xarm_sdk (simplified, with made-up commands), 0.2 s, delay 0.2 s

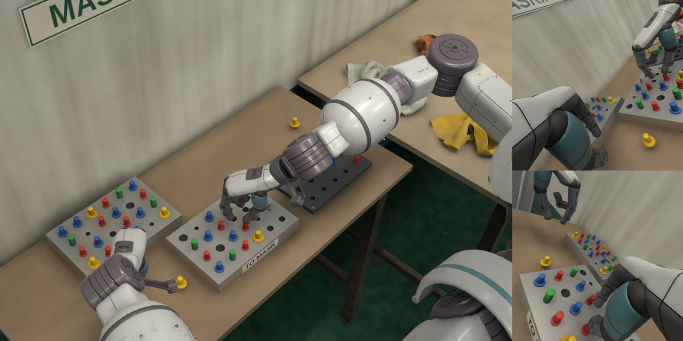R 660 288 906, 9 9 -99, 74 66 13, 7, tips 21 40 152, 23 80 155, 9 54 93. L 646 565 947, 21 -11 -97, -84 49 -24, 11, tips 21 -36 153, 23 -80 155, 9 -54 93. Base. Camera -91 840 2031, 54 -43 -72, -61 -79 1
right.set_servo_cartesian([659.9, 287.6, 906.1, 172.6, -0.2, 131.4])
right.set_gripper_position(47)
right.move_thumb(20.8, 40.2, 152.2)
right.move_index(23.0, 79.9, 155.4)
right.move_middle(8.9, 54.4, 92.7)
left.set_servo_cartesian([645.7, 564.9, 947.1, -166.4, 0.3, -120.2])
left.set_gripper_position(75)
left.move_thumb(21.2, -36.1, 153.0)
left.move_index(23.5, -79.6, 154.5)
left.move_middle(8.6, -54.4, 92.5)
base.move(0.0, 0.0, 0.0)

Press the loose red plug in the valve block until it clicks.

right.set_servo_cartesian([666.1, 290.2, 912.0, 172.5, -0.1, 131.3])
right.set_gripper_position(90)
right.move_thumb(21.8, 34.4, 153.1)
right.move_index(23.0, 80.0, 155.4)
right.move_middle(8.9, 53.6, 92.1)
left.set_servo_cartesian([648.6, 566.6, 944.0, -166.5, 0.1, -120.2])
left.set_gripper_position(76)
left.move_thumb(21.4, -35.9, 152.9)
left.move_index(23.3, -80.0, 154.4)
left.move_middle(8.1, -53.9, 92.6)
base.move(0.1, 0.2, 0.0)
